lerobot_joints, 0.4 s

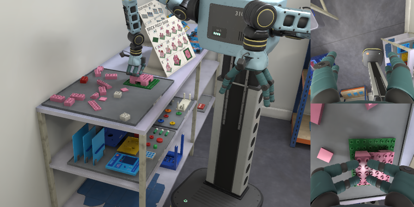R joints -33 129 -65 127 132 10 141, 81 -505 51, -8 -7 -99, -97 -22 10, 14, tips 19 -14 107, 19 17 109, -19 16 108, -19 -13 106. L joints 106 48 -94 91 -79 98 -47, 504 239 328, 0 0 -100, 0 -100 0, 112, tips 19 66 131, 19 -66 131, -19 -66 131, -19 66 131. Torso joints 757. Base. Camera 1358 523 728, -73 -51 -45, -58 81 2
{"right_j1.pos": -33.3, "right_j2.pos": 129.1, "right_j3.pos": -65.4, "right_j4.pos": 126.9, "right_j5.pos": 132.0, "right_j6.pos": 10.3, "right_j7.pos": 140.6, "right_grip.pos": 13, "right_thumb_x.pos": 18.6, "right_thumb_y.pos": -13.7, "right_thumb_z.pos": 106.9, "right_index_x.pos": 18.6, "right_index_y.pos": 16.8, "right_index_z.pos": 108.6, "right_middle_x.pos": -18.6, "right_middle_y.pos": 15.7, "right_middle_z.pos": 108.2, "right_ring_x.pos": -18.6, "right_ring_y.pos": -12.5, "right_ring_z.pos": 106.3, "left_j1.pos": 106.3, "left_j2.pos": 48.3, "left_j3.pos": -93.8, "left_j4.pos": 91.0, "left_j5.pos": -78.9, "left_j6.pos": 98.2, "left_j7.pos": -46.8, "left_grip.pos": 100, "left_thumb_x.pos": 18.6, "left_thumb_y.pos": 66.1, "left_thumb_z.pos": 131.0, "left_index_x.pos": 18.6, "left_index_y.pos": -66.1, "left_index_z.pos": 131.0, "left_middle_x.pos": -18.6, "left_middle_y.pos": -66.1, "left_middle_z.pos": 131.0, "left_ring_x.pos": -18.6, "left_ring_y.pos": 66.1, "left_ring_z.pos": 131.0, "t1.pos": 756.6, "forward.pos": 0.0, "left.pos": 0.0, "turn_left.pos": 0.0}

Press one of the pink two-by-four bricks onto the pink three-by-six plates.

{"right_j1.pos": -38.0, "right_j2.pos": 128.6, "right_j3.pos": -63.0, "right_j4.pos": 126.6, "right_j5.pos": 130.8, "right_j6.pos": 14.3, "right_j7.pos": 142.8, "right_grip.pos": 0, "right_thumb_x.pos": 18.6, "right_thumb_y.pos": -7.0, "right_thumb_z.pos": 103.9, "right_index_x.pos": 18.6, "right_index_y.pos": 3.3, "right_index_z.pos": 100.0, "right_middle_x.pos": -18.6, "right_middle_y.pos": 3.2, "right_middle_z.pos": 100.8, "right_ring_x.pos": -18.6, "right_ring_y.pos": -3.3, "right_ring_z.pos": 101.1, "left_j1.pos": 106.4, "left_j2.pos": 48.2, "left_j3.pos": -93.8, "left_j4.pos": 91.1, "left_j5.pos": -78.9, "left_j6.pos": 98.2, "left_j7.pos": -46.6, "left_grip.pos": 100, "left_thumb_x.pos": 18.6, "left_thumb_y.pos": 66.1, "left_thumb_z.pos": 131.0, "left_index_x.pos": 18.6, "left_index_y.pos": -66.1, "left_index_z.pos": 131.0, "left_middle_x.pos": -18.6, "left_middle_y.pos": -66.1, "left_middle_z.pos": 131.0, "left_ring_x.pos": -18.6, "left_ring_y.pos": 66.1, "left_ring_z.pos": 131.0, "t1.pos": 756.7, "forward.pos": -0.1, "left.pos": -0.2, "turn_left.pos": 0.0}
